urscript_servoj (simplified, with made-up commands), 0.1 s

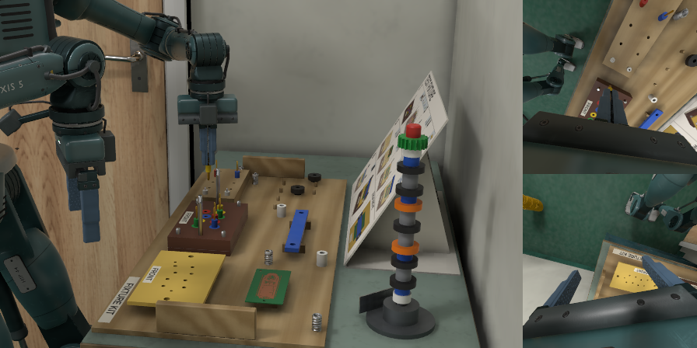R joints 33 71 -42 136 74 -97 27, 301 -278 177, -1 0 -100, -50 87 1, 110. L joints 49 49 -65 119 64 -95 -13, 375 192 121, 0 0 -100, 97 25 0, 2. Torso joints 450. Base. Camera 669 -1205 557, -13 94 -31, 99 14 1
right: servoj([0.5678, 1.2385, -0.7244, 2.3777, 1.2927, -1.6858, 0.4756])
right: rq_move(0)
left: servoj([0.8595, 0.8499, -1.1343, 2.0694, 1.1123, -1.6665, -0.2204])
left: rq_move(251)
set_torso([0.450])
set_base([0.000, 0.000, 0.0000])

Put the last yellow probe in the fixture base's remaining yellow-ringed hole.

right: servoj([0.5684, 1.2395, -0.7233, 2.3782, 1.2946, -1.6856, 0.4755])
left: servoj([0.8937, 0.6891, -1.1789, 2.0215, 1.0774, -1.7153, -0.1231])
left: rq_move(255)
